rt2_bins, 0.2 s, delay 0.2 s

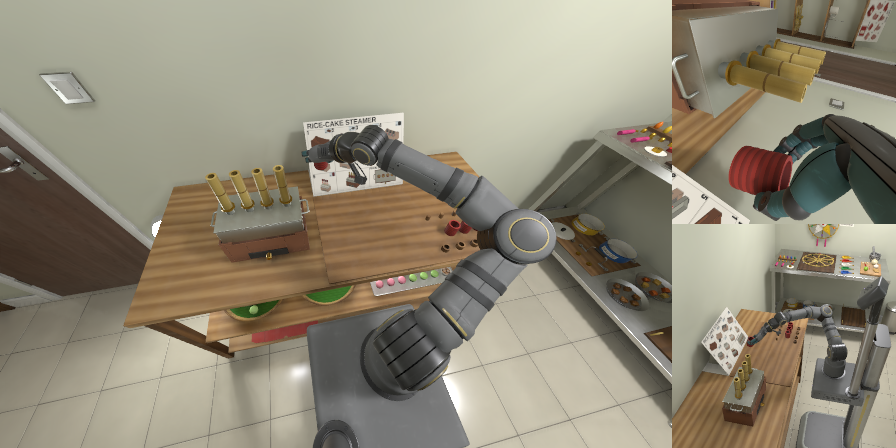R 566 77 324, 81 -10 -58, 12 99 0, 37, tips 13 13 105, 20 63 105, 5 62 105. Base. Camera 13 143 710, 61 -13 -79, -20 -98 0

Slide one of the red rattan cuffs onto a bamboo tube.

0 120 157 141 127 126 143 185 128 128 128 128 128 128 128 128 128 128 128 128
